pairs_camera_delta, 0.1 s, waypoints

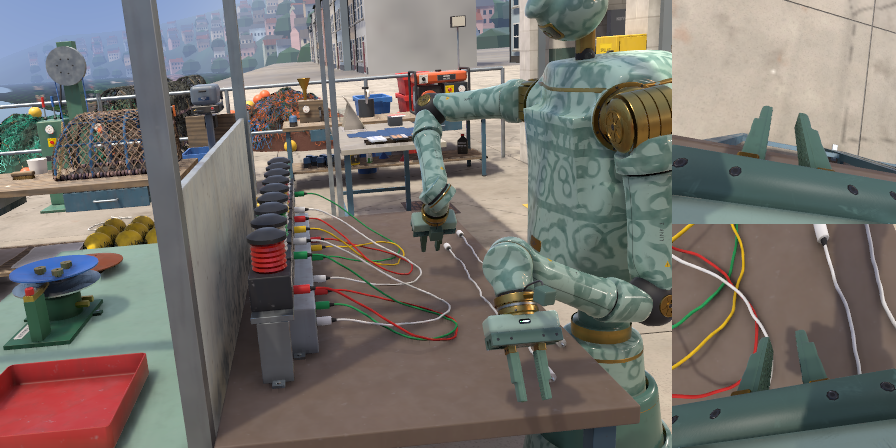R 256 60 1768, 3 64 76, 100 -9 4, 27. L 303 259 1000, 9 94 -34, -100 8 -4, 27. Base. Camera 593, -7 -96 -25

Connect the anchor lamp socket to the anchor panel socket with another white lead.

R: position x=+1 y=+0 z=+2 rotation rx=+0.0 ry=-0.4 rz=-0.2 | L: position x=+1 y=-2 z=+1 rotation rx=-0.2 ry=+0.4 rz=+0.1 | base forward=-17 left=-32 turn_left=+0.0
